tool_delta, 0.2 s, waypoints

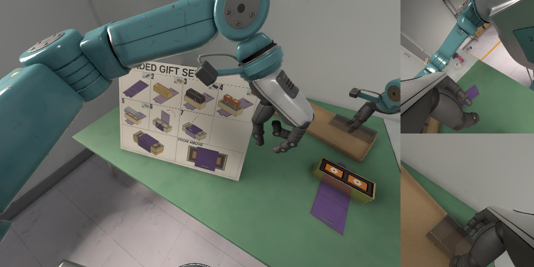R 558 384 393, 0 100 0, 73 0 69, 53, tips 15 11 125, 21 79 126, 4 79 125. L 136 236 186, 2 100 -2, -83 3 56, 8, tips 15 -30 125, 15 -63 126, 6 -44 74. Base. Camera 415, 0 74 67, 100 0 0

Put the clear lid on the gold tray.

R500499484500500500496t500503500i500498500m500499500 L500500500500500500501t500501500i500500500m500500500 B500500500
